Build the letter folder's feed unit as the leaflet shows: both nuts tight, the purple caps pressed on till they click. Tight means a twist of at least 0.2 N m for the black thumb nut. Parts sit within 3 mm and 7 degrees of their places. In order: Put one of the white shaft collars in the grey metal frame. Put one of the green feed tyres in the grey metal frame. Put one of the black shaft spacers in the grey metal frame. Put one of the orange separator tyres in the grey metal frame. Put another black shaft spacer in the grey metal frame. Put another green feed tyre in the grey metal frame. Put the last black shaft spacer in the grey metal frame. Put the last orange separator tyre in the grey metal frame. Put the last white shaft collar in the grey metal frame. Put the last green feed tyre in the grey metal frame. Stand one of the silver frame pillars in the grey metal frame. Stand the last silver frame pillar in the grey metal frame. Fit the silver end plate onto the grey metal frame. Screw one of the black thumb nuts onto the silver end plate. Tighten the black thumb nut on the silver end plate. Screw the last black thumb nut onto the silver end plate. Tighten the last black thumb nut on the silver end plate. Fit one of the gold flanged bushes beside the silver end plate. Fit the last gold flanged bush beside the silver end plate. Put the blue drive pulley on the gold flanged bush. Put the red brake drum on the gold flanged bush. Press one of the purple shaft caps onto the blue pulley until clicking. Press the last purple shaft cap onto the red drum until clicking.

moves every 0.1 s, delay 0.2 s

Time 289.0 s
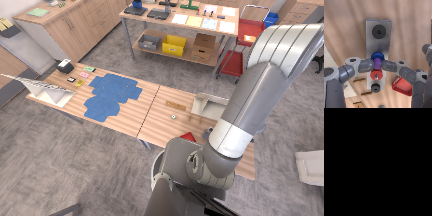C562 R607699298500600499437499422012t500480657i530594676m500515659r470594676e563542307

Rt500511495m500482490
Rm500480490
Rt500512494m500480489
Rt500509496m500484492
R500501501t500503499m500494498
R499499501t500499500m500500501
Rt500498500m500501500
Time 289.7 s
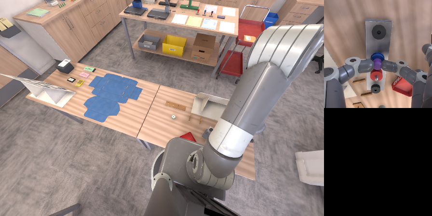C562 R607699298499600499437499422012t500480656i530594676m500516659r470594676e563542307

Rt500497500m500502500
R500500500t500496500m500504499
Rt500495501i500514493m500506500r500514493
Rt500497501i500520489m500505501r500520489
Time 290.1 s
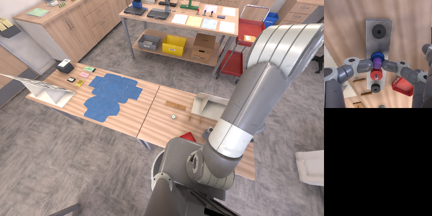C562 R606699298499600499437499422017t500478657i530594676m500518659r470594676e562542307

R500498500i500522486r500522486
R500488501i500516489r500516489
R503478500t500499500i500511492m500502500r500511492
R521473497t500499500i500506495m500502500r500506495
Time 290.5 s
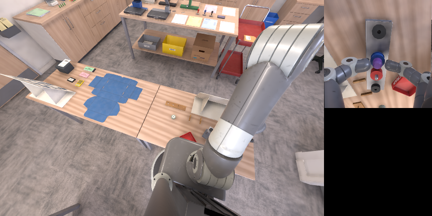C562 R606698298499600499437499422026t500474658i530616664m500523660r470616664e560541306

R541477495
R550497494499500501500i500502498r500502498
R550517493i500503497r500504497
R549529494
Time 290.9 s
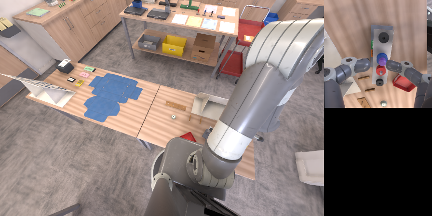C562 R621689296499600499437499422028t500473657i530622660m500525660r470622660e563541306

R550536494i500504496r500502498
R552540493
R552541493
R550539494500500499500
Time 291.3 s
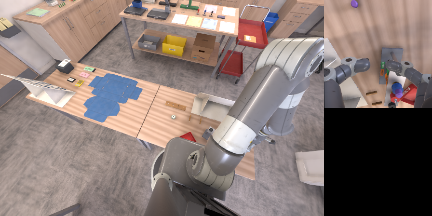C562 R640702294498600498437497422029t500473657i530622660m500525660r470625657e586558313

R546536494
R537529496
R526520497
R514510498
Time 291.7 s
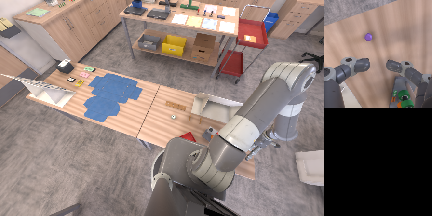C562 R662720291497600498438497422029t500473657i530622659m500525660r470625657e602576314

R504503500500500499500
R501500500
R500500500
hold
